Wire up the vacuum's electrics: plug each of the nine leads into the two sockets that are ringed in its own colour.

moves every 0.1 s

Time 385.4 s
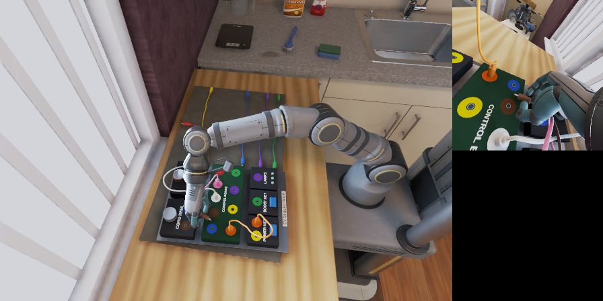C552 R484667323521597491460501408006t515526590i515552592m505536563e559621365

Rt500502500i500494499
Ri500494500
Rt500498500i500499500
Rt500503498i501495497m500500499
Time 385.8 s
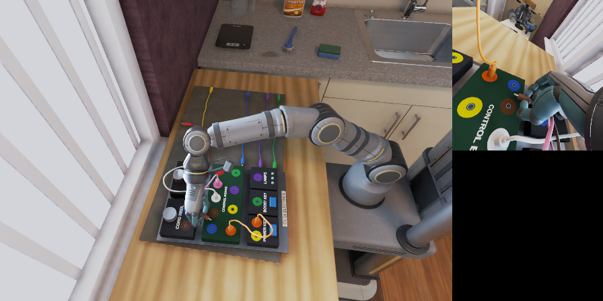C552 R484667323521597491460501409003t515526591i515548593m505536563e559621365

Rt501510495i502490493m500500497
Rt502514493i503486492
Rm500500497
R500498501m500500497
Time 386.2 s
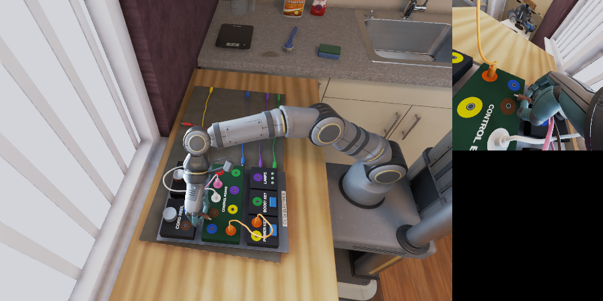C552 R484667323521597491460501409002t515527590i516546592m505536560e559621365

R500495501
R500491501t501514493i503487492m500500497
R500487501t501510495i502490494
R500486501t500507497i501493496m500500497
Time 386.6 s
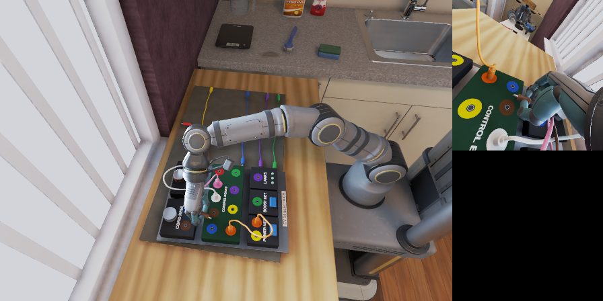C552 R484665324521597491460501408001t515527590i516546592m505536556e559621365

R500488501
R500491500m500500498
Rm500501498
hold
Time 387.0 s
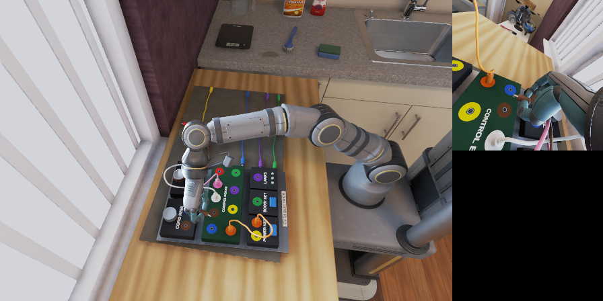C552 R484662323521597491460501409002t515527591i515546592m505537554e559621364

Rt501508497
Ri502492496
hold
Rt501509496
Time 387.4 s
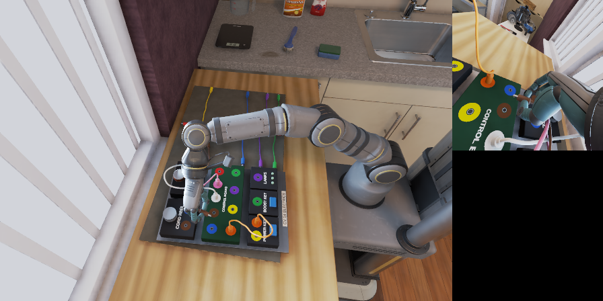C552 R484662323521597491460501409002t515527591i517546592m505537553e559621364

R501499502501504501500i500491495
R502498502503508503500t501510496
R503496503506514505500
R504496503508518506500t501510495i502490494
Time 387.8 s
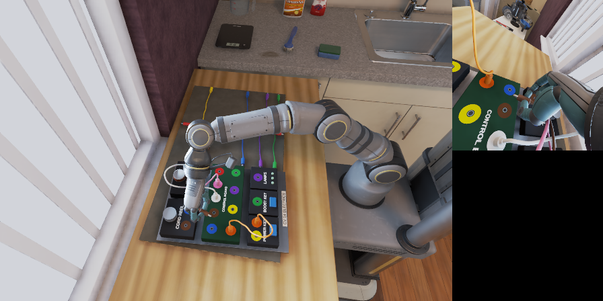C552 R484662324518598493453502412002t514528591i515546593m505537553e563616365

R504496502509520506500t501511495
R504496503509521506500
R504496503509522507500i501489493
R504496503509522507500
